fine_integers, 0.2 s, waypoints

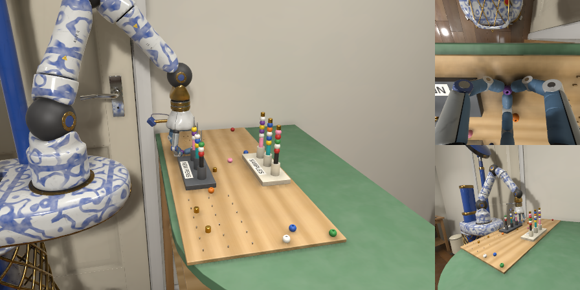R 393 133 8, 0 -1 -100, 50 87 -1, 13, tips 0 -15 133, 13 8 132, -13 7 133. Base. Camera 275 -876 446, 21 90 -37, 97 -22 1
39267,13306,840,-8081,-30346,123,1348,0,-1469,13256,1312,762,13248,-1261,686,13257,0,0,0

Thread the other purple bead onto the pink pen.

39269,13316,1169,-8080,-30343,122,690,0,-1313,13258,1011,535,13242,-956,557,13252,1,-13,-1
